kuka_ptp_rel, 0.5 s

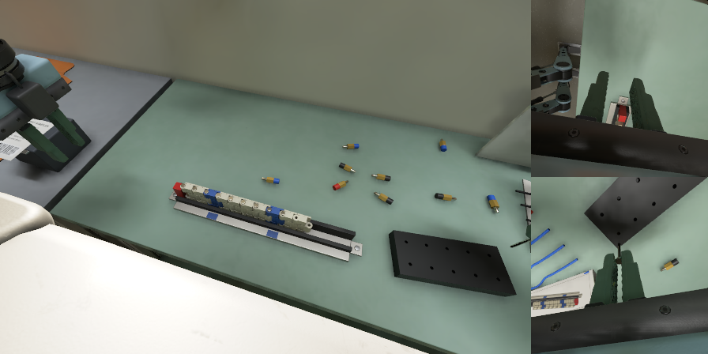R joints 125 68 -87 121 97 -96 74, 425 -318 123, 1 0 -100, 35 94 1, 7. L joints 114 89 -67 129 102 -105 -49, 340 409 157, 0 0 -100, 100 -1 0, 26. Torso joints 391. Base. Head 17 54. Camera 189 22 434, 56 17 -81, 30 -95 0

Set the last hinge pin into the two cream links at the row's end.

R: PTP_REL {A1 0.29, A2 -3.79, A3 0.98, A4 1.42, A5 1.10, A6 -0.51, A7 5.33}
R: GRIP(0.0)
L: PTP_REL {A1 0.00, A2 0.11, A3 -0.01, A4 -0.16, A5 -0.01, A6 0.03, A7 -0.26}
